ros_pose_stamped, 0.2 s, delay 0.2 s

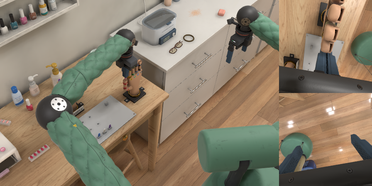R 464 -630 267, 0 0 -100, 0 -100 0, 110. L 773 -218 188, 2 0 -100, -100 -6 -2, 1. Base. Camera -106 528 1313, 49 -47 -74, -68 -73 1
right_pose: {position: {x: 0.4638, y: -0.6301, z: 0.2670}, orientation: {x: -1.000, y: 0.000, z: 0.000, w: 0.001}}
right_gripper: {position: 0.1100}
left_pose: {position: {x: 0.7732, y: -0.2176, z: 0.1884}, orientation: {x: -0.727, y: 0.687, z: -0.004, w: 0.006}}
left_gripper: {position: 0.0010}
base: {forward: 0.0000, left: 0.0000, turn_left: 0.000}

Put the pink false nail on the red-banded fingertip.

right_pose: {position: {x: 0.4637, y: -0.6299, z: 0.2671}, orientation: {x: -1.000, y: 0.000, z: 0.001, w: 0.001}}
left_pose: {position: {x: 0.7728, y: -0.2177, z: 0.1775}, orientation: {x: -0.727, y: 0.687, z: -0.004, w: 0.006}}
left_gripper: {position: 0.0001}
base: {forward: 0.0000, left: 0.0001, turn_left: 0.000}
